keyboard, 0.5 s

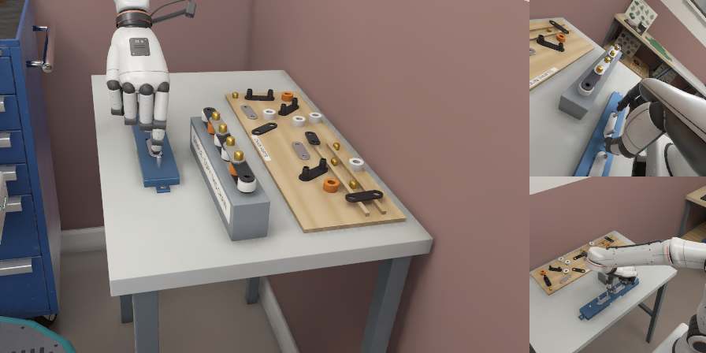R -175 491 967, 1 100 1, 27 1 -96, 46, tips 21 20 176, 21 113 178, 9 62 102, -14 57 91, -31 57 81. Base. Camera 1392, 4 51 86, 100 -8 0

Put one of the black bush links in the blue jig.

> d20 r61 s3 q8 middle 0 0 1 ring 0 1 2 little 0 -1 3
